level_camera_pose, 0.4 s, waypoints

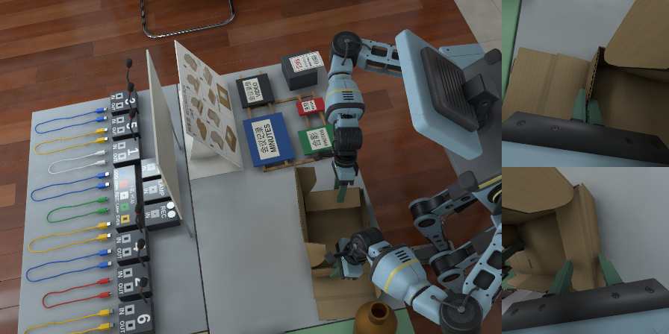R 126 1559 914, -14 93 -35, -11 34 93, 47. L 91 1604 664, -42 91 -3, -7 0 100, 2. Base. Camera 2407, -8 83 55, 99 10 0
R531890478486593465489534593047 L523901416458591497493500600002 B500500500

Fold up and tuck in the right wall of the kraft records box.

R531888478486593465489534593047 L524905416461592497494500600000
